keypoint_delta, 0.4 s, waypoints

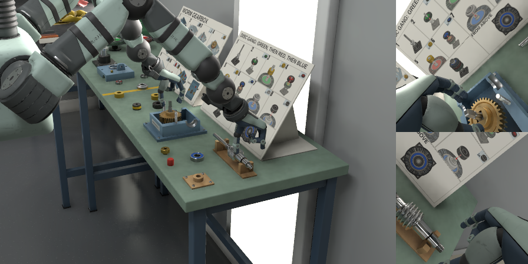R 139 610 1236, -1 100 -1, 92 1 40, 44, tips 13 1 105, 13 78 106, 5 36 63, -8 34 55. L -78 595 1526, 2 100 0, -83 2 -56, 45, tips 13 -10 104, 19 -66 105, 6 -69 105, -9 -34 53. Base. Camera 695, 0 42 91, 100 -1 0

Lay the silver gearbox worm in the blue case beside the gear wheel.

R499500500522499509479499490t500517500i500484500m500500500r500501500 L548467460476500491523500510t500512500i500485500m500488500r500501502 B500500500
